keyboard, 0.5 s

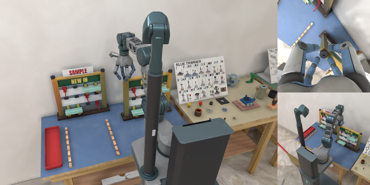R -80 750 1323, 0 100 1, 94 0 35, 44, tips 0 -31 157, 32 0 158, 0 31 157, -32 0 158. Base. Camera 1096, 1 55 83, 100 -2 0

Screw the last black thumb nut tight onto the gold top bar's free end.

> w1 q59
